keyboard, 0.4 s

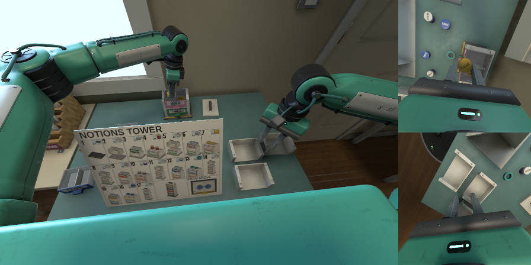R 226 410 256, -12 99 -12, -79 -2 62, 30. L -124 422 523, -20 98 -5, -16 2 99, 32. Base. Head -6 54. Camera 589, 0 81 58, 100 0 0

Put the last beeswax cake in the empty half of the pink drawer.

R> d28 f62 s45 k1 q33 L> d6 f7 w31 e3 x4
